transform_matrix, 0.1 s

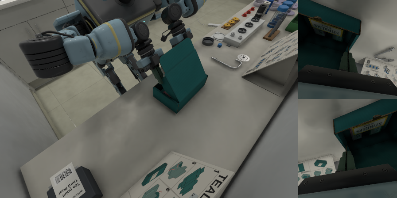R 490 -112 136, 62 0 -78, 7 100 5, 2. L 485 94 136, 62 1 -79, -9 99 -5, 2. Base. Camera 773 -435 595, -45 38 -81, 70 71 -5
right matrix: -0.778 0.074 0.624 0.490 0.091 0.996 -0.005 -0.112 -0.621 0.053 -0.782 0.136; gripper: 0.002
left matrix: -0.780 -0.090 0.619 0.485 -0.104 0.994 0.014 0.094 -0.616 -0.054 -0.786 0.136; gripper: 0.002
base: 0.000 0.000 0.000

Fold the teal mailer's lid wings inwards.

right matrix: -0.721 0.078 0.688 0.484 0.097 0.995 -0.012 -0.112 -0.686 0.058 -0.725 0.125; gripper: 0.000
left matrix: -0.724 -0.090 0.684 0.480 -0.108 0.994 0.016 0.094 -0.681 -0.063 -0.730 0.125; gripper: 0.000
